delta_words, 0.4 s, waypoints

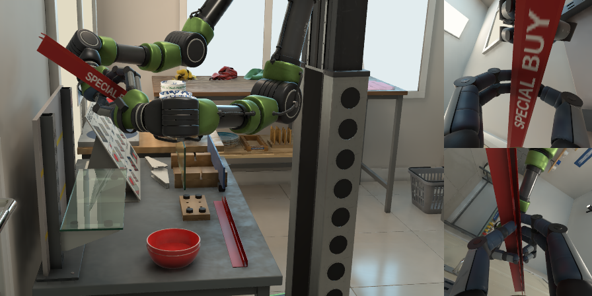R -210 250 1290, 77 13 -63, 44 -82 37, 4, tips 0 -11 144, 12 11 146, -12 10 146. L -248 207 1245, -55 -43 71, -68 72 -9, 6, tips 0 12 129, 12 -11 131, -12 -11 131. Base. Camera 591, 1 28 96, 100 -2 0

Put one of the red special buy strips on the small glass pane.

R right 0 tipaway 0 open 7t500496500i500504500m500504500 L close 6t500490494i500507496m500508496 B500500500
